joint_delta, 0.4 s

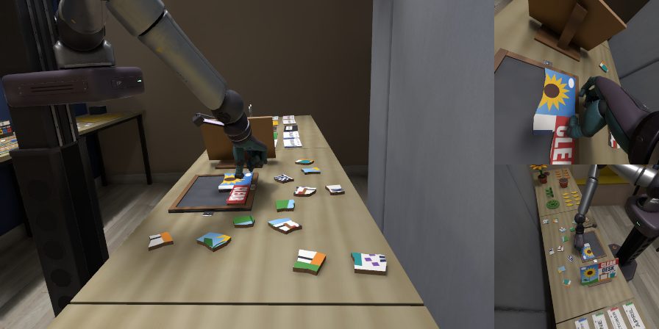R joints 51 82 43 100 -27 18 -81, 459 10 32, -3 1 -100, 33 94 0, 29, tips 16 17 107, 16 77 108, 6 43 74, -10 40 66, -21 39 60. Torso joints 797. Base. Camera 580 -870 319, -13 95 -27, 99 11 -7

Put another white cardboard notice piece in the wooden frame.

R292442388497719177757501t500500500i500500500m500500501r500500500l500500500 B500500500
